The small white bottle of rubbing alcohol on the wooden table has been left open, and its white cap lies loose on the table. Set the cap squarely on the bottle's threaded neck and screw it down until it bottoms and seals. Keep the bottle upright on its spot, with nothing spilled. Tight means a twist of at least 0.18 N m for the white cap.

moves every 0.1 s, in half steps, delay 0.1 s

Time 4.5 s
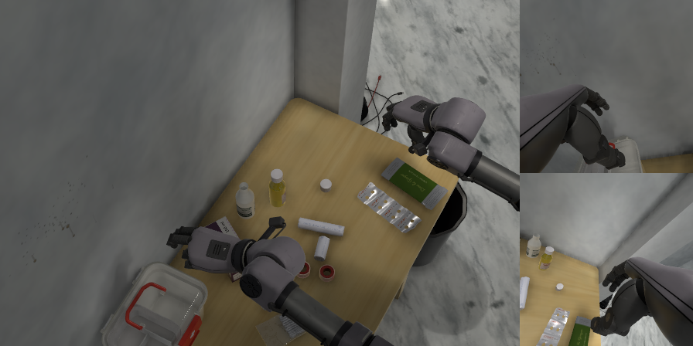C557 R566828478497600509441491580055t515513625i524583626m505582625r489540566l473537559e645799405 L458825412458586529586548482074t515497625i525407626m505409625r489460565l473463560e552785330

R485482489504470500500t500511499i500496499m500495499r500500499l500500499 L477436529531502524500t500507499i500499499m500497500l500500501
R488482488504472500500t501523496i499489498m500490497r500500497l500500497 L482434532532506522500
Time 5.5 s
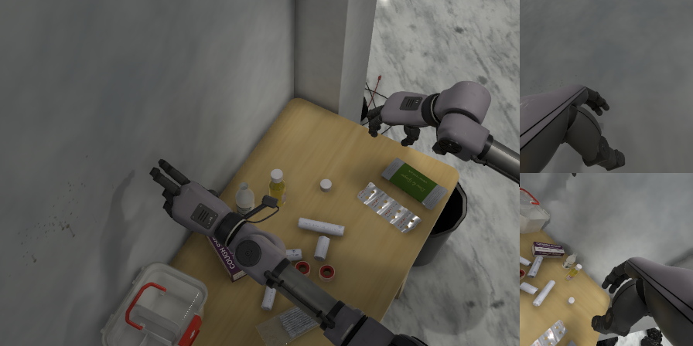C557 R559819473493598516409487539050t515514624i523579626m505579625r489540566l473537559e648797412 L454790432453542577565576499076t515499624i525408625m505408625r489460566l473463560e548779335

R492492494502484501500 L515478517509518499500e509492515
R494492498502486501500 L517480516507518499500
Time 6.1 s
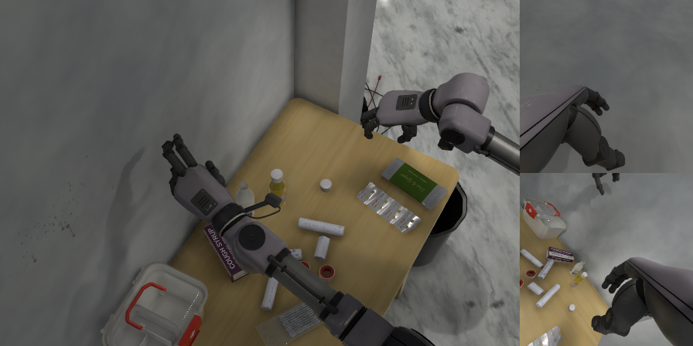C557 R556815470490598518403486520050t515514624i523579626m505580625r489540566l473537559e648796415 L461782439473534590565576491076t515499624i525408625m505408625r489460566l473463560e547777337

R485482489505470498500 L536490522497536486500
R485482489504470500500 L536496517494534482500
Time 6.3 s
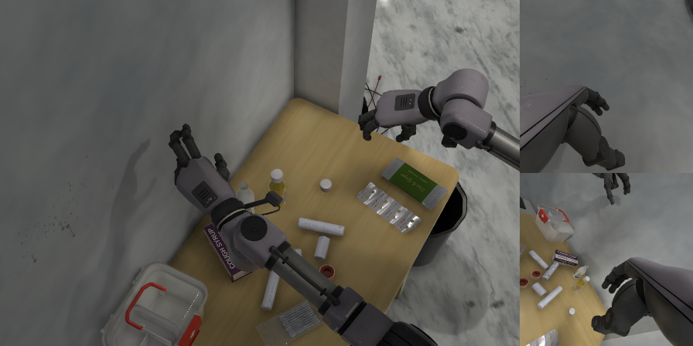C557 R554814469488597519401486509050t515514624i523579626m505580625r489540566l473537559e647795417 L465780443486534593566573483076t515499624i525408625m505408625r489460566l473463560e547776339

R486482487504472500500 L535500515490532478500
R487480490504472500500 L532506511486528477500
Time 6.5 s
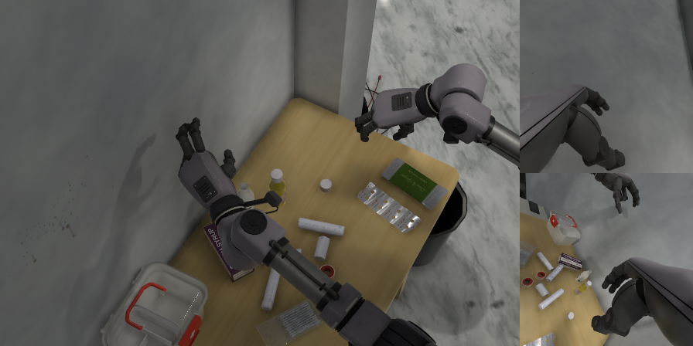C557 R553812468487597520401487498050t515514624i523579626m505580625r489540566l473537559e647794419 L470780444500537593568569473076t515499624i525408625m505408625r489460566l473463560e546775339

R485482489504470500500 L527508507482524475500
R487484490505470498500 L525512502479520474500
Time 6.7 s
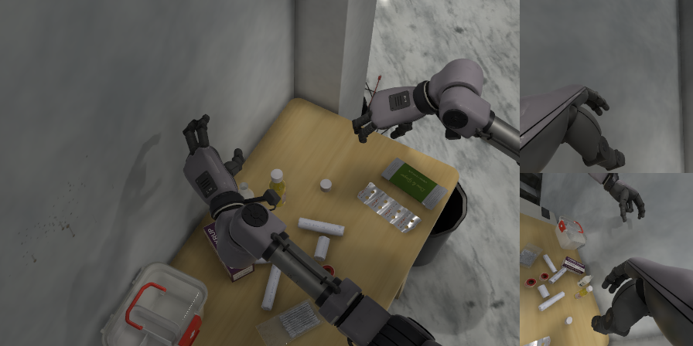C557 R551810467485597520402487488050t515514624i523579626m505580625r489540566l473537559e645793421 L474780446513540591570561463076t515499624i525408625m505408625r489460566l473463560e545773341

R487482490505472498500 L520514498479516474500
R485482489504472500500 L517516492477514473500
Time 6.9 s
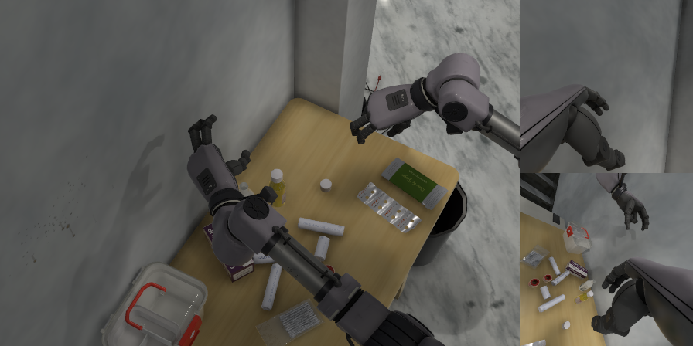C557 R550808466483596520403488477050t515514624i523579626m505580625r489540566l473537559e644792423 L477782446523545586572551454076t515499624i525408625m505408625r489460566l473463560e545772342

R485482489504472500500 L513516490474510474500
R487482490504472500500 L509516489472506473500
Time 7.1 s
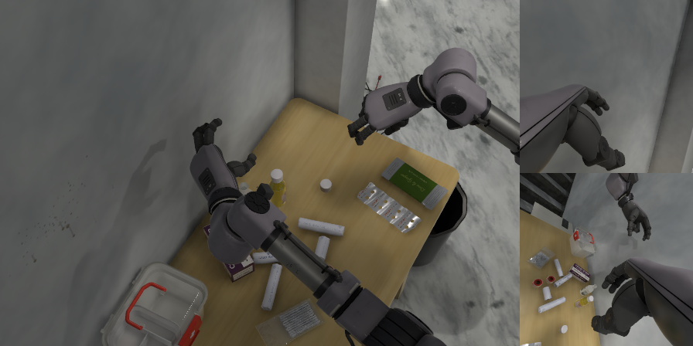C557 R548806465481596521406489467050t515514624i523579626m505580625r489540566l473537559e642791425 L479784445532549581574540446076t515499624i525408625m505408625r489460566l473463560e544771342

R487482490505470498500 L508518486470502472500
R487482490505470498500 L505518483472498475500
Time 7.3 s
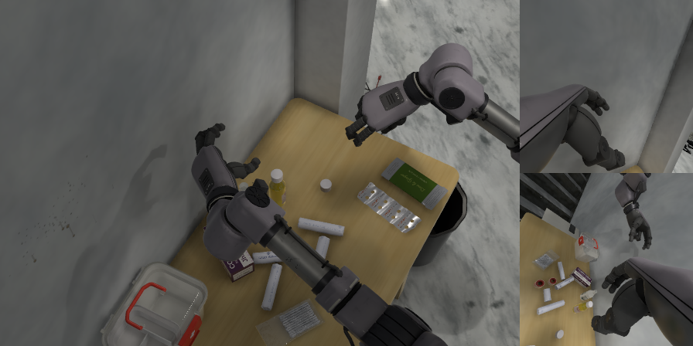C557 R546804463479596520410490457050t515514624i523579626m505580625r489540566l473537559e639791426 L480786444539553575576527441076t515499624i525408625m505408625r489460566l473463560e544770343

R487484490504474500500 L503514484474496478500
R489486491503478499500 L501510487481496483500
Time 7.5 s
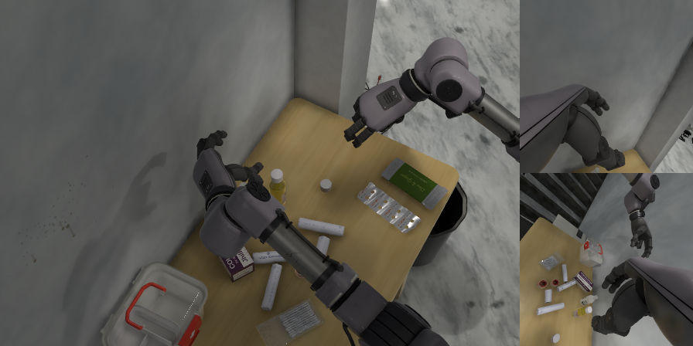C557 R545802462478595520416492447050t515514624i523579626m505580625r489540566l473537559e636790428 L481788442544557569578513439076t515499624i525408625m505408625r489460566l473463560e544769344

R492490494503484499500 L501506492487498490500
L500502496493498495500
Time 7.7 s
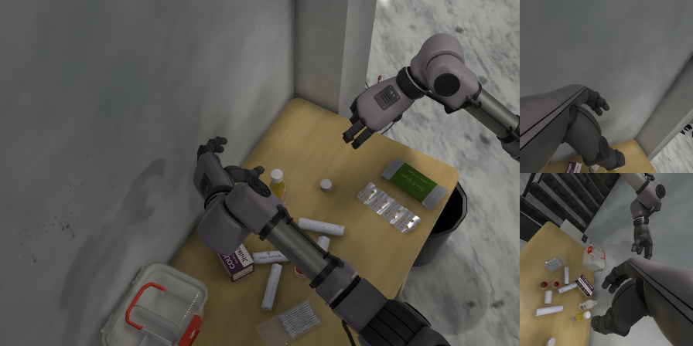C557 R544801461476595519420492440050t515514624i523579626m505580625r489540566l473537559e634789429 L481789440547559566580503440076t515499624i525408625m505408625r489460566l473463560e543768344

R498498499500498500500
hold
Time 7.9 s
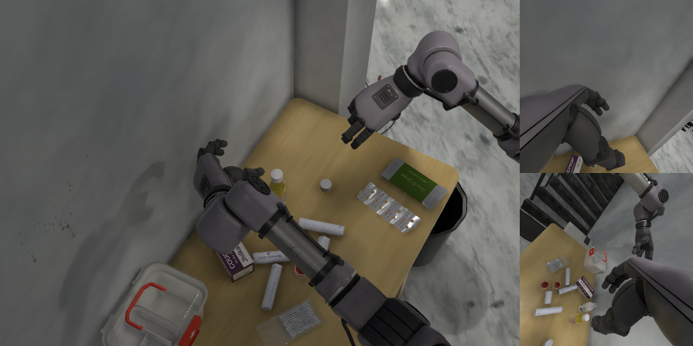C557 R543800461476595519422493437050t515514624i523579626m505580625r489540566l473537559e633789429 L481789439548559565580500441076t515499624i525408625m505408625r489460566l473463560e543767345

R500500500
B501498501
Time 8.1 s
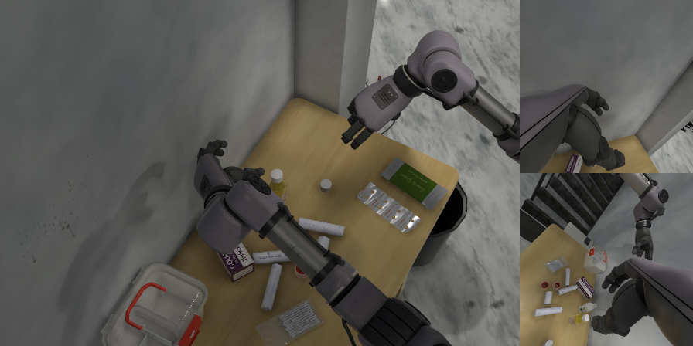C557 R543800461476595519423493437050t515514624i523579626m505580625r489540566l473537559e632788429 L482789439548559565581500441076t515499624i525408625m505408625r489460566l473463560e543767345

B505488505
B512474511
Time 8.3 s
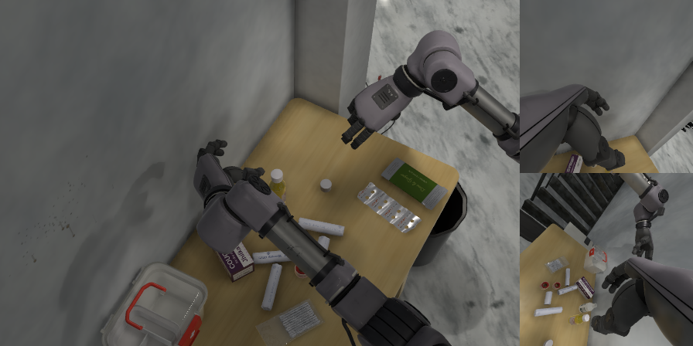C557 R543800461476595519423493437050t515514624i523579626m505580625r489540566l473537559e632788429 L481789439548559565581500441076t515499624i525408625m505408625r489460566l473463560e543767345

B519460517
B523452520
